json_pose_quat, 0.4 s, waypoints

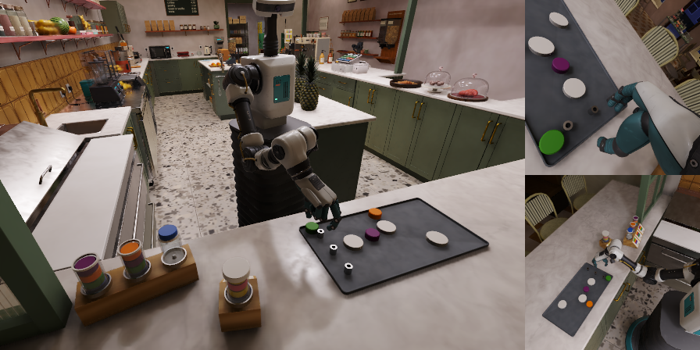R 592 -263 112, 0 0 -100, 96 26 0, 54, tips 15 12 124, 24 82 125, 6 82 126, -10 41 66, -21 39 60. Base. Camera 996 -711 580, -74 48 -48, 55 83 -2
{"arm": {"position": [0.592, -0.263, 0.112], "rotation": [0.001, 0.607, 0.795, -0.001], "gripper": 0.054, "thumb": [0.015, 0.012, 0.124], "index": [0.024, 0.082, 0.125], "middle": [0.006, 0.082, 0.126], "ring": [-0.010, 0.041, 0.066], "little": [-0.021, 0.039, 0.060]}, "base": [0.000, 0.000, 0.000]}

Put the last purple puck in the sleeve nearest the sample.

{"arm": {"position": [0.647, -0.115, 0.065], "rotation": [0.000, 0.446, 0.895, 0.001], "gripper": 0.055, "thumb": [0.015, 0.013, 0.124]}}
